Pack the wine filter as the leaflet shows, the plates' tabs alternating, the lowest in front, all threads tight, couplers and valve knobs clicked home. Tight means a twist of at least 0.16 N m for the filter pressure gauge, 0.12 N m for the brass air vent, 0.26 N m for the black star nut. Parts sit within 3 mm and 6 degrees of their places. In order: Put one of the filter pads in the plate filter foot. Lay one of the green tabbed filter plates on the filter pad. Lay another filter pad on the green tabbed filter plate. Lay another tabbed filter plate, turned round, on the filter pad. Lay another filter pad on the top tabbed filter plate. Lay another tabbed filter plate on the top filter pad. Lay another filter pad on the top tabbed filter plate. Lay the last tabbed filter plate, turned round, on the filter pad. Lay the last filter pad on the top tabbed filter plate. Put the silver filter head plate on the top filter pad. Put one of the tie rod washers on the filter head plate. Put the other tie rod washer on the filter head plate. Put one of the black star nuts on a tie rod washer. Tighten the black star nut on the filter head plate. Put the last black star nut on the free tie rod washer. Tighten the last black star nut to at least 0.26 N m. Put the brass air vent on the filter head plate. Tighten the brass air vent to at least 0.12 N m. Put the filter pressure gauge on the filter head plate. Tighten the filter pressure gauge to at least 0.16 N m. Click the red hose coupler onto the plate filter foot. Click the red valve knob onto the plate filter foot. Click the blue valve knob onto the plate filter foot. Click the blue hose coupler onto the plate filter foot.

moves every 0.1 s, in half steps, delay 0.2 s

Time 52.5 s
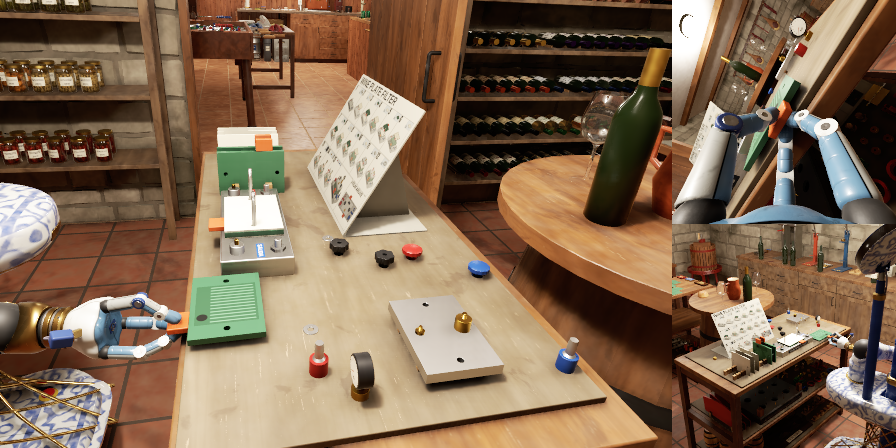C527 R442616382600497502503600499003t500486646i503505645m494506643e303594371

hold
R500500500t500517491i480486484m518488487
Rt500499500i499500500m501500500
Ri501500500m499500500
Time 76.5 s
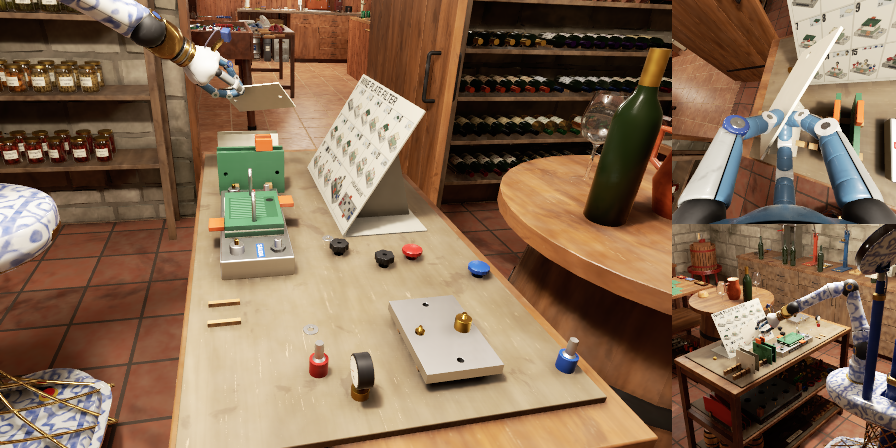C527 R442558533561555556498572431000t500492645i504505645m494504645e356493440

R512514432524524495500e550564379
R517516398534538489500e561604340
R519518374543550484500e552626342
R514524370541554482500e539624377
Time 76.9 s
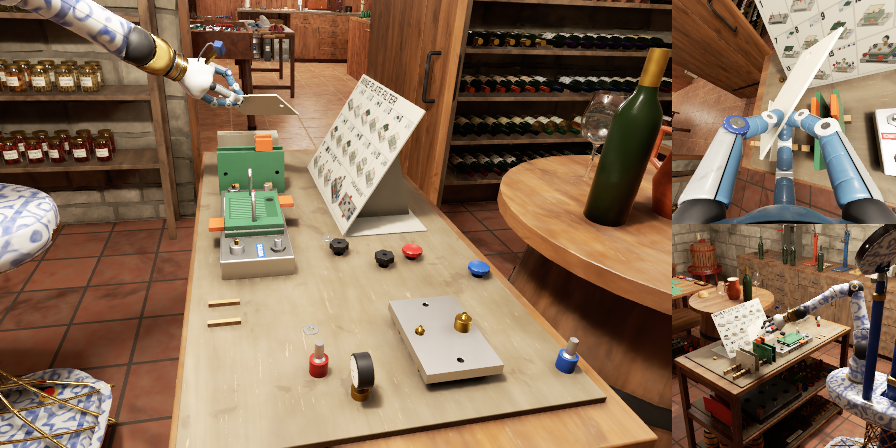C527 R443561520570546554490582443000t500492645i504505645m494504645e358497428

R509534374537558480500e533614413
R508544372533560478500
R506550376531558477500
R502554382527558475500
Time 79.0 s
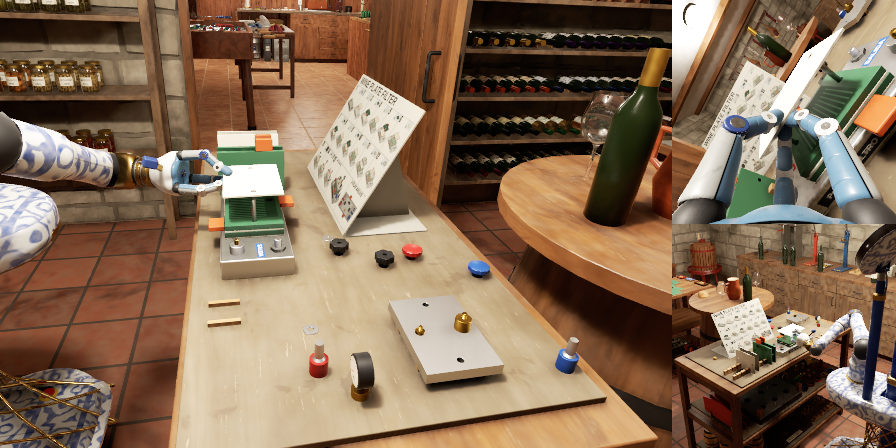C527 R447587463599497488503600493000t500492645i504505645m494504645e379552399

R503510500496500518500
R500512500495500526500
R500514500496500528500
R500516500495500524500
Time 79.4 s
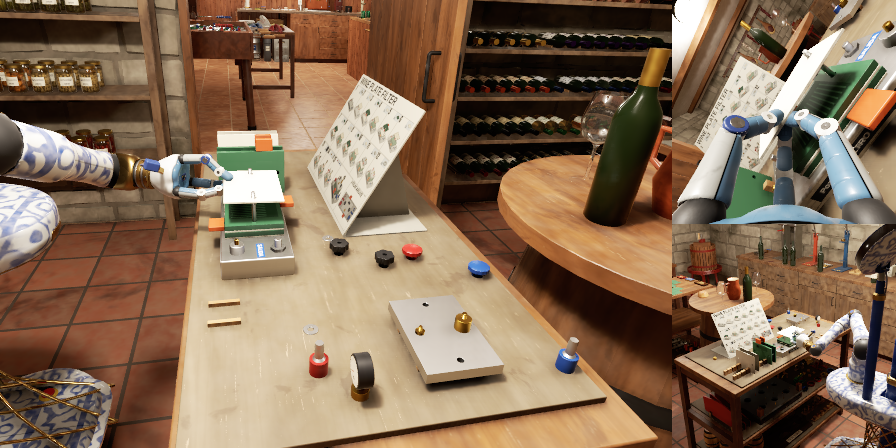C527 R447590463599503488496600492000t500492645i504505645m494504645e379552398

R500516500498498514500
R500518500499498506500
R500512500
hold
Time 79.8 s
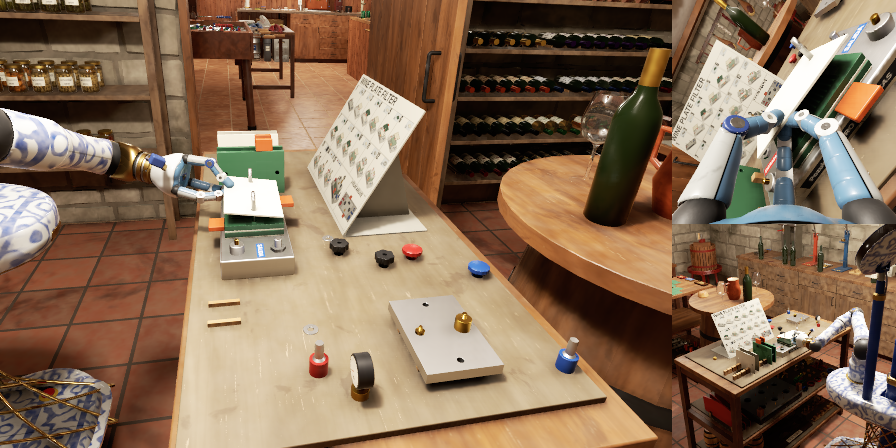C527 R447594464598518488481598489000t500492645i503505645m494504645e378549397

hold
Rt500524484i472481474m528483475
Rt500509495i489493493m511494493
Rt500499500i501500500m500500501
Rt500499500i501500500m499500500
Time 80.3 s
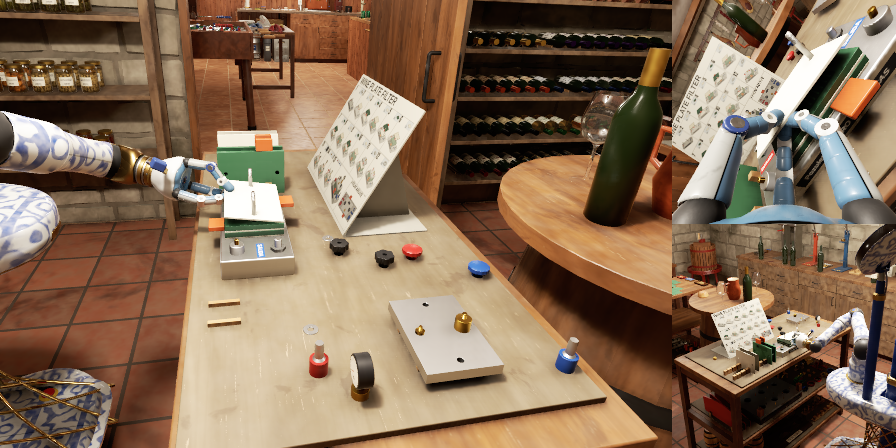C527 R447595463598518488481597489000t500492645i504505645m494504645e378550397

Rt500499499i501501499m499500499
Rt500499499i501501499m498501499
Rt500498499i502501499m497502499
Rt500498500
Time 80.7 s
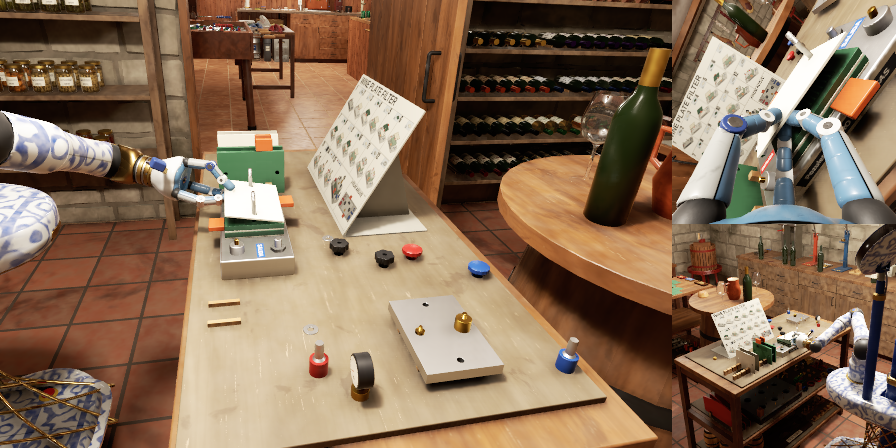C527 R447595464598518489481597489003t500489646i506507646m492505646e378550397

Rt500498500m497502500
Rt500499500m497503501
R498500501m497503502
R487498502t500501500m496503502
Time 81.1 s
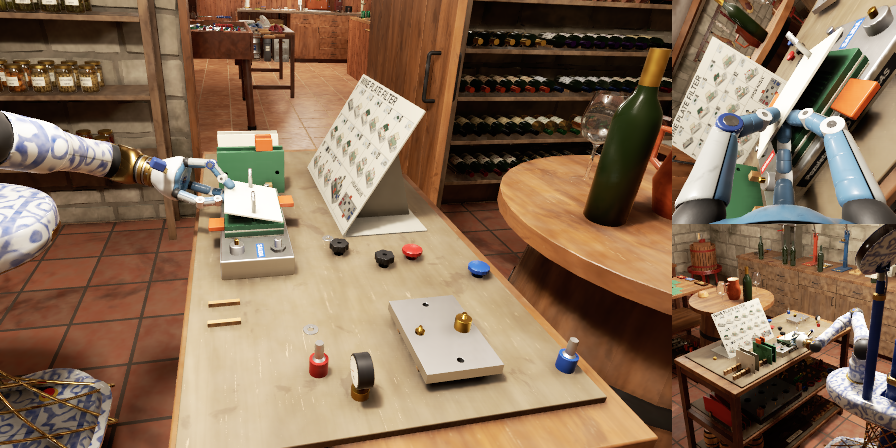C527 R447595463598518489481597489007t500486645i507508645m491505644e378550397

R472494503m497504502
R464490505
R465488506498500501500t500501500m501500500
R479486515494494505500
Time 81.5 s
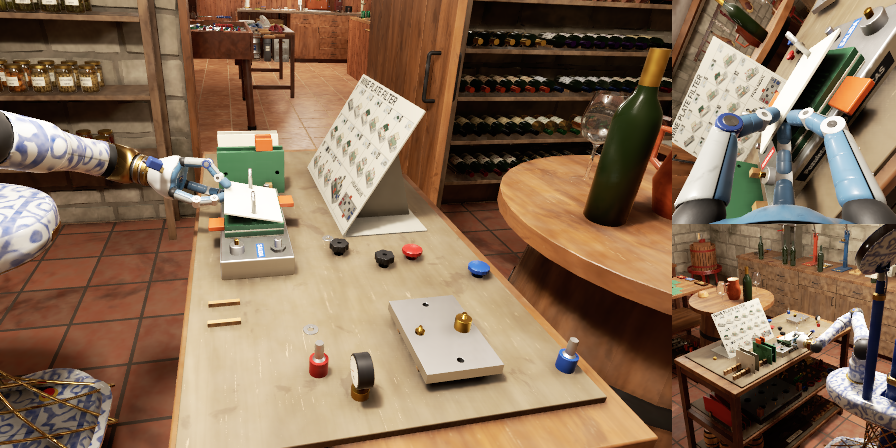C527 R444595464598518489480597489009t500487645i508508645m488507645e378550397

R496482525486486511500t500499500i503501501m501498500
R514472542475476521500t500498501i504500501m499499501
R524464559468468531500i505500501m498500501
R527456577463460537500t500498501
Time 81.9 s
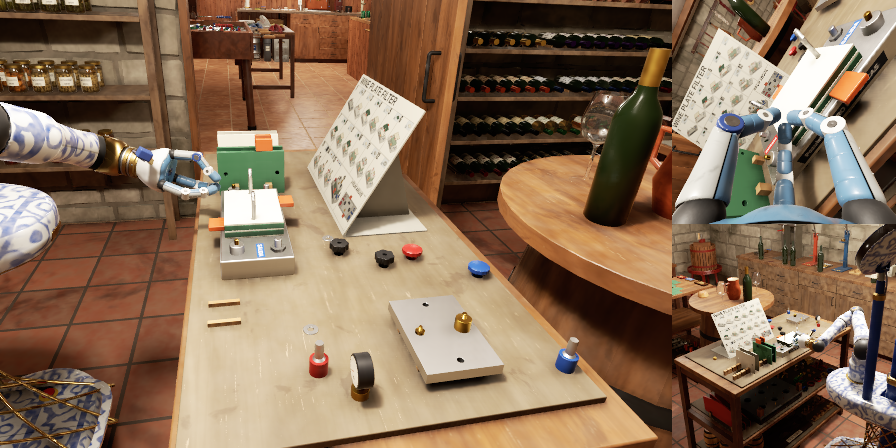C527 R439592467597521492478596483009t500487645i508508645m489508645e377545398

R530450587460454540500
R530446595459450542500
R532444601459448542500e483414572
R533442605461448541500e504444579
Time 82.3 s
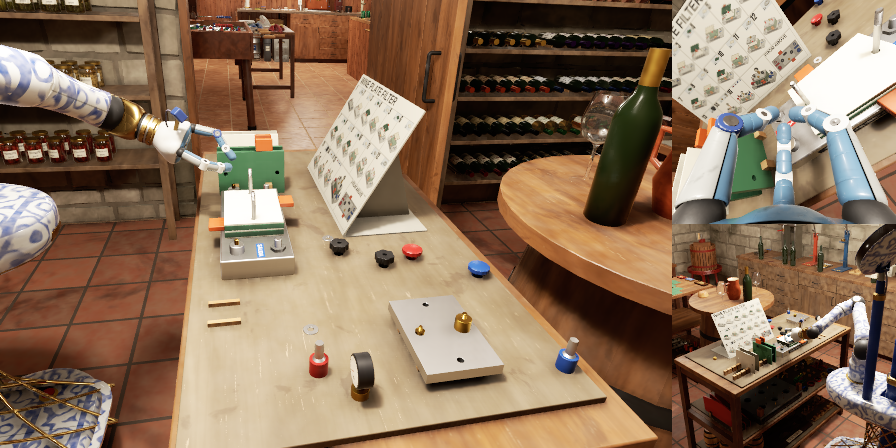C527 R445585482589544507465580451014t500485646i513508646m487508646e372525404

R531444606462446540500e531480582
R529450603463444537500e553514585
R526462595463444535500e564538594
R519476580462442533500
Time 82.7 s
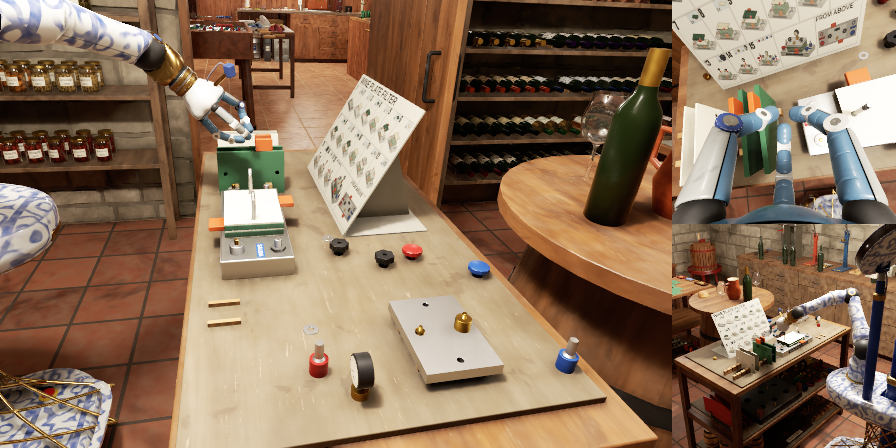C527 R450574503567572518469550419014t500485647i513508646m487508646e373513421

R513486565461442531500
R508494541463448530500
R507500522466456525500
R504506509474468519500
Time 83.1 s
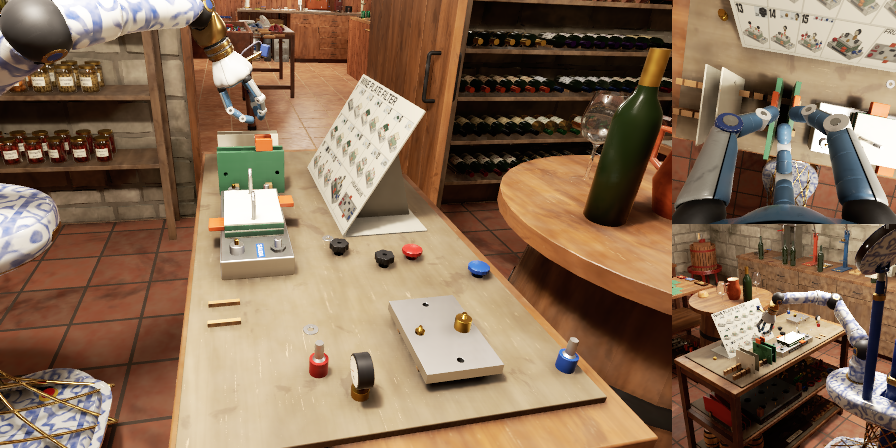C527 R454569520539591517497520402014t500485647i513508646m487508646e385521442

R504508502481480511500
R506518501489490506500
R507526500
R507520500
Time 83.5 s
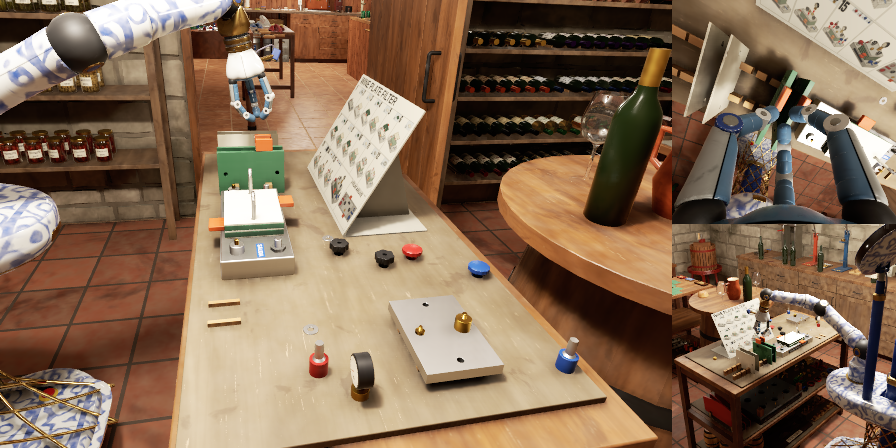C527 R454570524521598506520502402014t500485647i513508646m487508646e388527460

hold
R498500501
hold
hold
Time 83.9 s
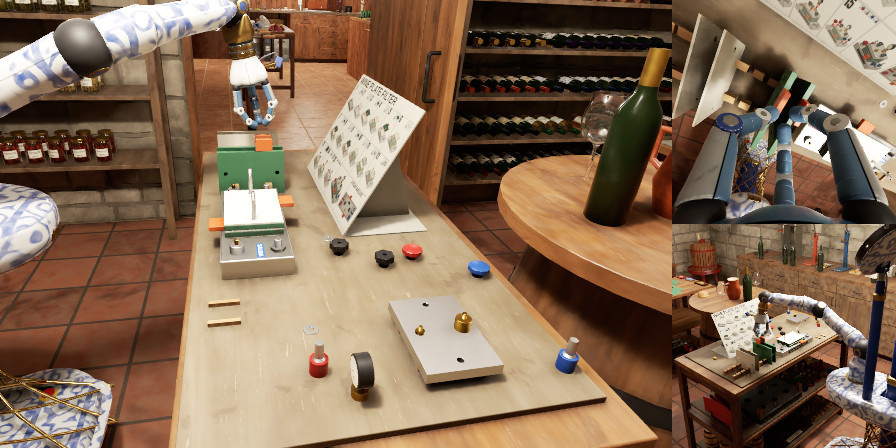C527 R455574524520598505521500402014t500485647i513508646m487508646e389529462

R503516498500498500500t500497500i503501500m497502500
R508532497t500493500i507503500m493504500
R509538498
R507534500
